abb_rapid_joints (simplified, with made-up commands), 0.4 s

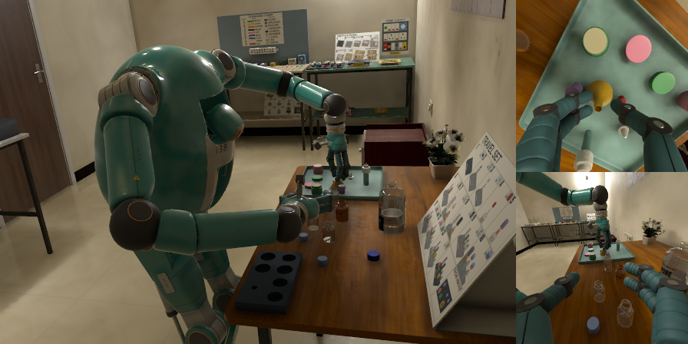R joints 34 55 -47 101 144 -44 -7, 387 -61 130, 1 99 -16, 100 -1 -1, 63, tips 0 -40 145, 12 39 147, -12 39 147. L joints 43 69 -45 112 69 -84 -5, 397 311 51, 1 0 -100, -59 81 0, 25, tips 0 21 145, 12 -21 147, -12 -21 147. Torso joints 472. Base. Camera 627 -1092 587, -32 88 -34, 95 31 -8
T_ROB_R: MoveAbsJ [34.3,55.3,-46.5,100.9,144.0,-44.1,-7.2], v10, fine, tool0;
T_ROB_R: g_MoveTo 62.6;
T_ROB_R: Set_thumb [0.0,-40.4,145.3];
T_ROB_R: Set_index [11.5,39.3,146.6];
T_ROB_R: Set_middle [-11.5,39.3,146.6];
T_ROB_L: MoveAbsJ [43.4,68.7,-44.8,112.2,69.5,-84.4,-5.5], v10, fine, tool0;
T_ROB_L: g_MoveTo 24.5;
T_ROB_L: Set_thumb [0.0,20.8,145.4];
T_ROB_L: Set_index [11.5,-20.9,146.7];
T_ROB_L: Set_middle [-11.5,-20.7,146.7];
Set_torso [471.8];
Set_base [0.0,0.0,0.0];

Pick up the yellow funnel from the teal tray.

T_ROB_R: Set_thumb [0.0,-40.2,145.3];
T_ROB_R: Set_index [11.5,39.0,146.6];
T_ROB_R: Set_middle [-11.5,39.7,146.6];
T_ROB_L: MoveAbsJ [43.4,68.7,-44.8,112.3,69.4,-84.4,-5.4], v10, fine, tool0;
T_ROB_L: g_MoveTo 13.1;
T_ROB_L: Set_thumb [0.0,14.8,145.4];
T_ROB_L: Set_index [11.5,-15.4,146.3];
T_ROB_L: Set_middle [-11.5,-15.2,146.2];
Set_base [-0.2,0.0,0.0];
